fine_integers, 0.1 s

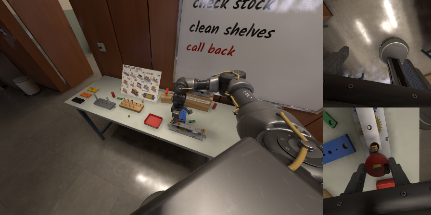R 509 -366 112, 0 0 -100, -64 77 0, 47. L 467 430 473, 0 0 -100, 0 -100 0, 110. Base. Head -28 46. Camera 122 -37 746, 61 -33 -72, -47 -88 0
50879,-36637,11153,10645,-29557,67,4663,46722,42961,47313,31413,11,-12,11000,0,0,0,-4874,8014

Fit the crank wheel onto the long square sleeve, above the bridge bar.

50775,-36746,11173,10663,-29627,68,3739,46671,42894,47357,31415,11,-8,11000,4,-1,0,-4868,8017
